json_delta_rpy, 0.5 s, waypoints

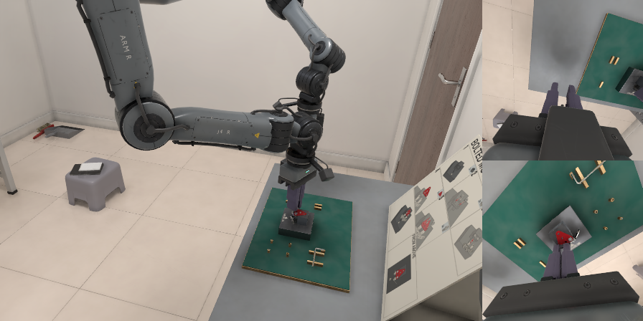R 360 -14 71, 0 0 -100, -52 -86 0, 6. L 362 202 122, 0 0 -100, 0 -100 0, 20. Base. Camera 380 -804 629, -18 85 -49, 97 22 3

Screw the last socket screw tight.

{"right": {"position": {"x": 6.2, "y": 4.6, "z": -0.1}, "rotation": {"roll": 0.0, "pitch": 0.1, "yaw": -37.4}, "grip": 0.00}, "left": {"position": {"x": -0.4, "y": -0.7, "z": -0.1}, "rotation": {"roll": -0.2, "pitch": -0.1, "yaw": 0.0}}}
